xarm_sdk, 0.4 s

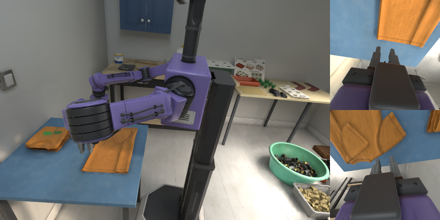R 522 -79 934, 0 -1 -100, 99 15 0, 27. L 445 230 930, -1 0 -100, -99 -15 1, 27. Base. Camera 59 788 1507, 8 -87 -49, -99 -14 9
right.set_servo_cartesian([521.9, -79.5, 934.4, -179.7, 0.3, 98.6])
right.set_gripper_position(248)
left.set_servo_cartesian([444.5, 229.7, 930.3, 179.7, 0.2, -81.5])
left.set_gripper_position(242)
base.move(0.0, 0.0, 0.0)

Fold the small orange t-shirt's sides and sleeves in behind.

right.set_servo_cartesian([556.7, -51.8, 901.9, -180.2, 0.3, 98.6])
left.set_servo_cartesian([457.7, 228.0, 895.8, 179.8, 0.0, -81.5])
